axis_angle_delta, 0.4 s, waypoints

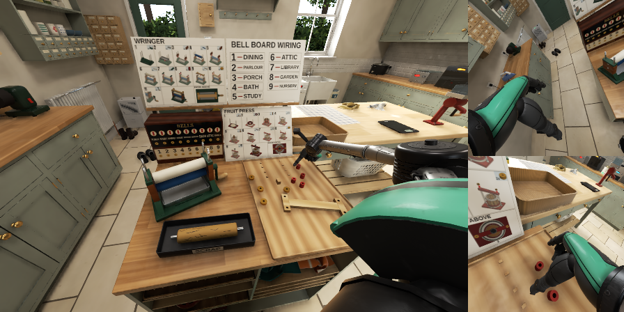R 485 -687 68, 31 6 -95, 18 -98 -1, 69, tips 15 -10 124, 15 104 124, 6 44 74, -10 40 66, -21 39 60. L 420 338 505, 0 0 -100, -100 0 0, 96, tips 15 12 123, 21 -106 124, 4 -106 125, -13 -107 122, -28 -104 102. Base. Head -29 35. Camera 89 -43 574, 70 -40 -59, -49 -87 1

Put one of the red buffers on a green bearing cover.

right position: 0.0 0.0 -2.2; rotation: -0.93 -0.21 0.30 0.5; gripper: 4.5; thumb: -0.1 1.7 0.1; index: 0.0 -1.7 0.1; middle: 0.0 0.0 -0.1; little: 0.0 0.0 0.0
left position: -0.1 0.1 0.0; rotation: 0.19 -0.84 0.50 0.2
base: 0.0 0.0 0.0
